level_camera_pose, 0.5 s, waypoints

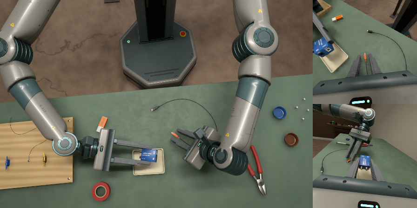R -37 753 18, 95 28 -12, -11 -2 -99, 39. L 71 816 88, -47 82 33, 59 0 81, 30. Camera 1692, -1 97 25, 100 1 0
R491688255595528488489498401039 L518704272453582533559500581030

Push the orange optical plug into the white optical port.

R491688255595528488489498401029 L517706272454582533559500581030
